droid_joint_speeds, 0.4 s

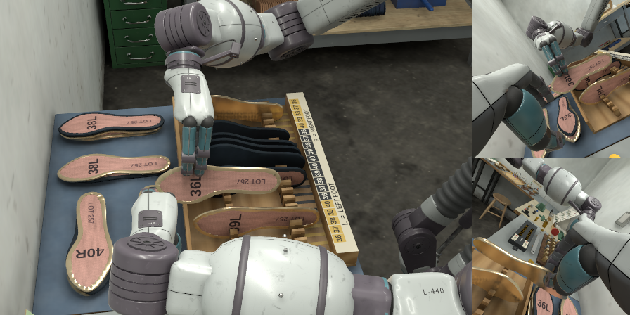R joints 70 18 -43 101 76 -70 -34, 668 149 183, 9 32 -94, 0 95 32, 3, tips 22 45 153, 29 68 154, 6 68 154. L joints 79 55 -51 76 128 -81 -79, 734 323 174, 0 -40 -92, 0 92 -40, 66, tips 22 -15 153, 30 -101 155, 6 -102 155. Torso joints 478. Base. Camera 712 1062 993, -10 -75 -66, -99 12 1

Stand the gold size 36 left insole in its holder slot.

[0.24, -0.27, -0.42, 0.15, -0.54, -0.33, 0.61, 1.00, 0.000, 0.000, 0.000, 0.000, 0.000, 0.000, 0.000, 0.000, 0.000, 0.05, 0.02, -0.03, -0.08, -0.05, -0.08, -0.04, 0.44, 0.000, 0.000, 0.000, 0.000, 0.000, 0.000, 0.000, 0.000, 0.000, -0.001, 0.000, 0.000, 0.000]
